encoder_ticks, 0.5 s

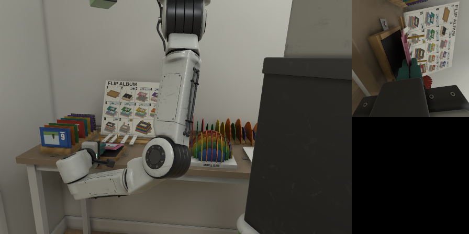R joints -151 28 123 81 -117 -67 21, 645 177 17, 83 -54 -12, 10 -7 99, 7. Torso joints 489. Base. Camera -217 330 372, 84 -49 -25, -49 -87 4
332,2363,3445,2975,721,1285,2290,7,489,0,0,2048

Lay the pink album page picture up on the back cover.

334,2356,3445,2952,719,1279,2309,0,489,0,0,2048
